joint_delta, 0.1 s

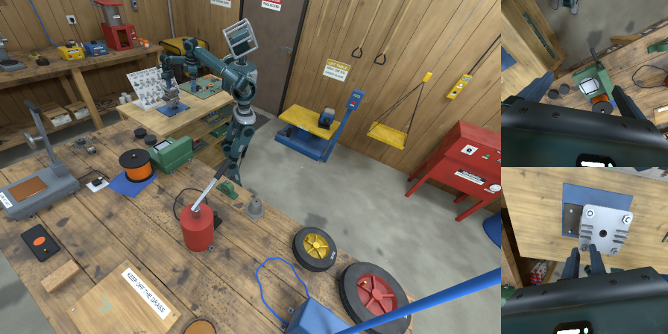R joints 84 32 -72 73 -99 102 67, 563 -209 1091, 0 1 -100, -47 -88 0, 19. L joints 151 56 -118 87 -59 115 -150, 390 357 1351, 0 0 -100, 0 100 0, 110. Torso joints 485. Base. Camera 433 1571 1887, -26 -67 -69, -96 25 12

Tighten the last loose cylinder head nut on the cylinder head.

R506504489504507492223500 B500500500
